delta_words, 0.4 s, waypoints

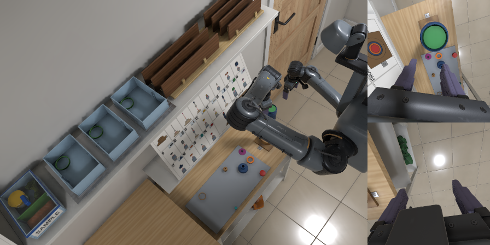R 386 1571 1103, 0 100 0, 68 0 73, 94. L 173 1328 836, 0 100 1, 34 1 -94, 49. Base. Camera 1694, -14 85 51, 99 16 0

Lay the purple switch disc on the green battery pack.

R right 0 L left 55 down 53 near 29 ccw 13 close 16
